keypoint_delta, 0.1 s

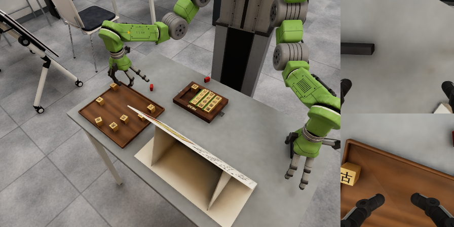R -254 707 789, 1 100 0, 95 -1 -32, 126, tips 18 -94 133, 18 104 128, -18 25 146, -18 -25 146. L 375 719 370, 0 100 0, -30 0 -95, 126, tips 18 99 131, 18 -103 128, -18 -68 146, -18 68 146. Base. Camera 782, -5 77 64, 100 6 0

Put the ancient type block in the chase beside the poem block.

R462504526510497530481502470t500503502i500500500m500500500r500500500 L500500500t500500500i500500500m500500500r500499500 B500500500
